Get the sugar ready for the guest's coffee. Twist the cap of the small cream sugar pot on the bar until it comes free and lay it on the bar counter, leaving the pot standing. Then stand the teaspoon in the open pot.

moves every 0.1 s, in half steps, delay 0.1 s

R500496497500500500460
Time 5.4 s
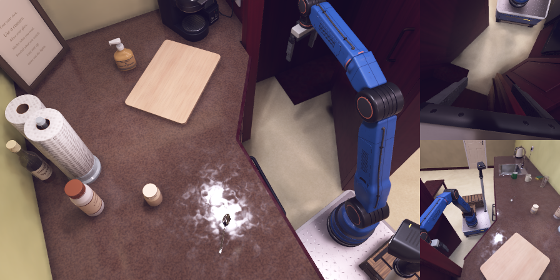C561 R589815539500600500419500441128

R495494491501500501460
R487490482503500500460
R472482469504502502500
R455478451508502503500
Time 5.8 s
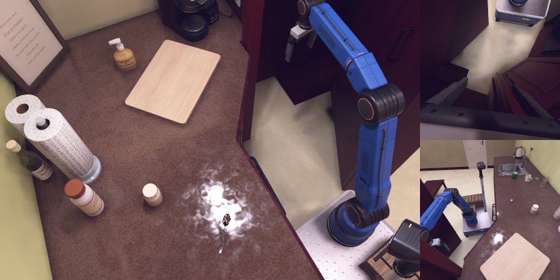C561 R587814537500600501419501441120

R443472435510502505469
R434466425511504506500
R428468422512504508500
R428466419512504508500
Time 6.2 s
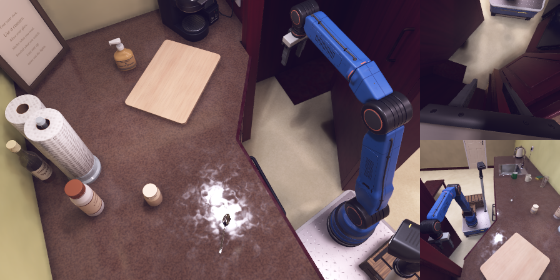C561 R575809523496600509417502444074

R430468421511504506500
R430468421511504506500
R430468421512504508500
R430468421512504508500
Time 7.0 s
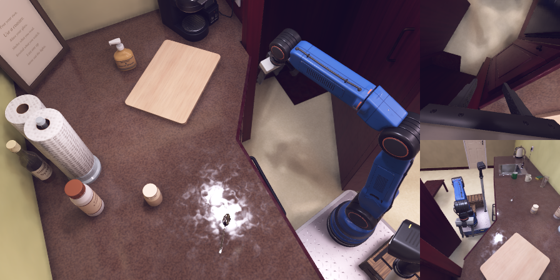C561 R544797488489595528414505449074

R430470421512504508500
R428472422511502509500
R430472421510502507500
R430472421511504506500
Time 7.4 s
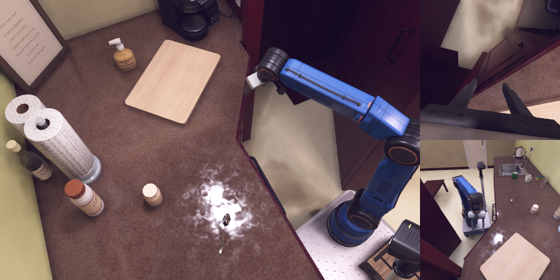C561 R529791470485592537412505452074

R428474419512504508500
R428474419512502508500
R430472421511502506500
R430472421511504506500
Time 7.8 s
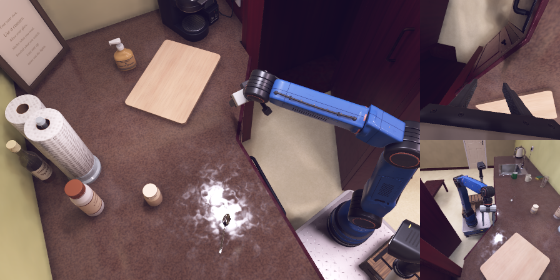C561 R513786452482587546411505455074

R430472421511504506500
R430474421511502506500
R430474421512502508500
R430472421512504508500
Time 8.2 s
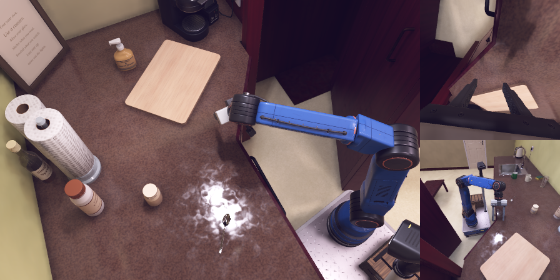C561 R498781435479581554409505458074

R433472421511504506500
R431474422511502506500
R430474421512502508500
R430476421512504508500
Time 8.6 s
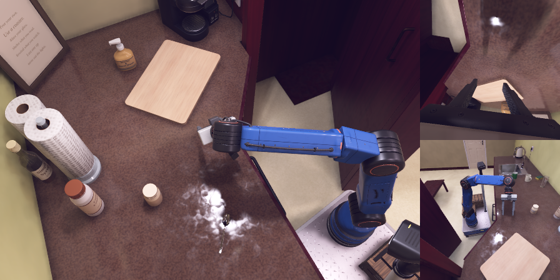C561 R483775417477575562408504461074

R430482421514504506500
R430486421514504506500
R430488418511504506500
R430492421511502506500
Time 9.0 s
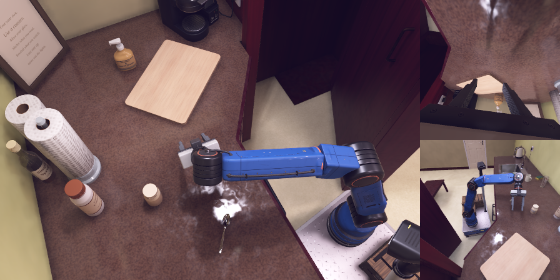C561 R467772399476567570406503465074

R430496421514502506500
R431500419514504506500
R431502419514504506500
R430504421514504506500
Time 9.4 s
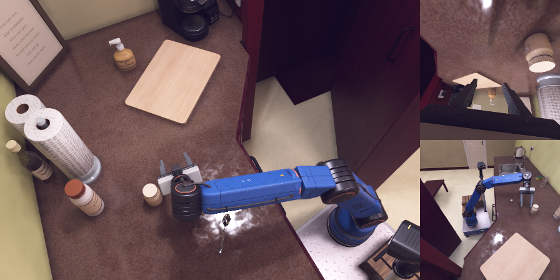C561 R452772380475560576406502467074

R435504426512504508500
R442504434511502506500
R457500450508502503500
R472500466506502503500
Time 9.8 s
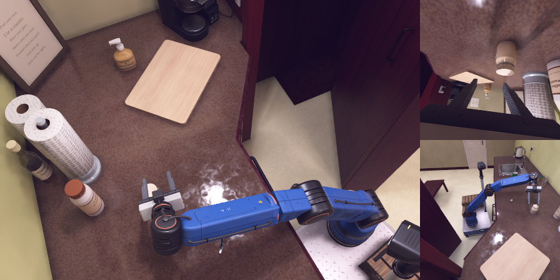C561 R438774364474552581405500470074

R487498482504500502500
hold
hold
hold
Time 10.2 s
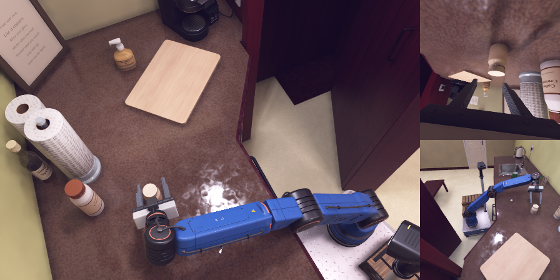C561 R435774361474550583405500470074

hold
hold
R504492502
R504490502
hold
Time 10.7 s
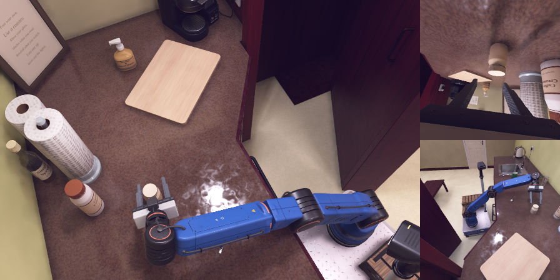C561 R435774361474550583405500470074

hold
R496496498
R489498500
R483510499
